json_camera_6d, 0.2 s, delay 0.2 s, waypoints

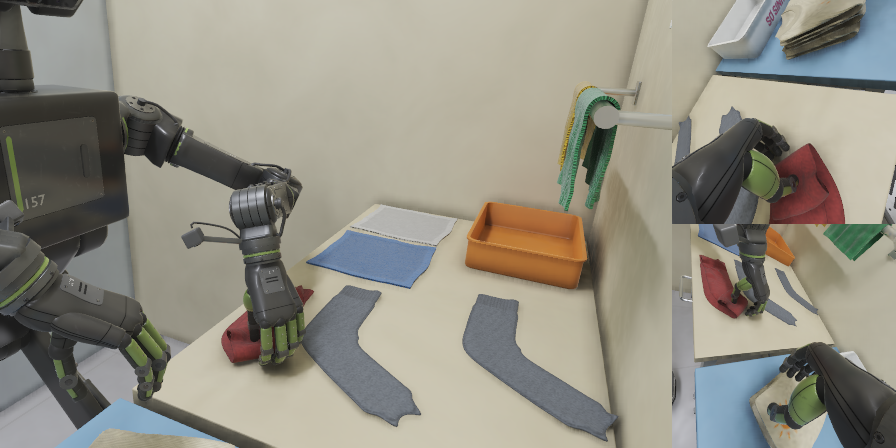R -241 170 519, -4 94 34, 93 -9 36, 48, tips 15 15 124, 21 78 126, 4 78 125, -13 79 121, -27 81 109. L -121 196 774, -16 85 50, -49 -51 71, 37, tips 15 -21 124, 21 -73 125, 4 -73 125, -13 -73 122, -28 -75 109. Base. Camera 1293, 5 -94 -34
{"right": {"position": [-0.241, 0.170, 0.519], "rotation": [-0.369, -0.331, 0.869, 0.929, -0.088, 0.361], "gripper": 0.048, "thumb": [0.015, 0.015, 0.124], "index": [0.021, 0.078, 0.126], "middle": [0.004, 0.078, 0.125], "ring": [-0.013, 0.079, 0.121], "little": [-0.027, 0.081, 0.109]}, "left": {"position": [-0.121, 0.196, 0.774], "rotation": [-0.857, 0.133, -0.497, -0.490, -0.505, 0.710], "gripper": 0.037, "thumb": [0.015, -0.021, 0.124], "index": [0.021, -0.073, 0.125], "middle": [0.004, -0.073, 0.125], "ring": [-0.013, -0.073, 0.122], "little": [-0.028, -0.075, 0.109]}, "base": [0.000, 0.000, 0.000]}

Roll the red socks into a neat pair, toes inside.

{"right": {"position": [-0.241, 0.170, 0.519], "rotation": [-0.369, -0.331, 0.868, 0.928, -0.088, 0.361], "gripper": 0.049, "thumb": [0.015, 0.015, 0.124], "index": [0.021, 0.079, 0.125], "middle": [0.004, 0.079, 0.125], "ring": [-0.013, 0.079, 0.121], "little": [-0.028, 0.081, 0.109]}, "left": {"position": [-0.122, 0.195, 0.776], "rotation": [-0.857, 0.135, -0.497, -0.497, -0.469, 0.730], "gripper": 0.025, "thumb": [0.015, -0.026, 0.124], "index": [0.021, -0.066, 0.125], "middle": [0.004, -0.069, 0.125], "ring": [-0.013, -0.067, 0.122], "little": [-0.028, -0.070, 0.109]}, "base": [0.000, 0.001, 0.000]}
